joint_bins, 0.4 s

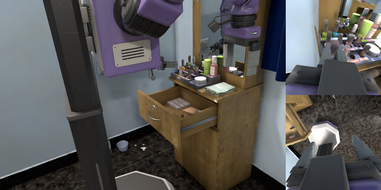R joints 154 47 26 135 -46 -69 77, 366 -214 919, 0 0 -100, 0 -100 0, 94. L joints 96 44 -9 98 -88 104 -32, 465 440 737, 97 -19 -17, -19 -98 0, 18. Torso joints 699. Base. Camera -116 -764 1159, 26 87 -41, 94 -33 -9

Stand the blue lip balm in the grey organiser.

128 128 128 128 128 128 128 255 118 127 134 121 129 129 128 0 128 128 128 128
